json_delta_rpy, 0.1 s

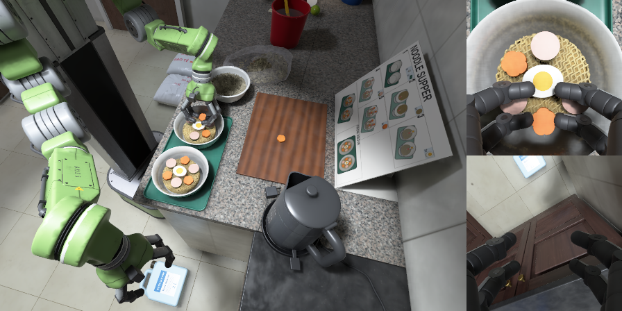R 534 -424 914, 16 -5 -99, 28 96 0, 59, tips 18 -38 147, 18 37 147, -18 37 147, -18 -37 147. L 381 32 845, 8 -37 -93, -98 -20 0, 18, tips 18 17 130, 18 -17 130, -18 -19 131, -18 19 131. Base. Camera 714 -385 1488, -23 46 -86, 89 45 1

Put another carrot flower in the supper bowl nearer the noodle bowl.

{}
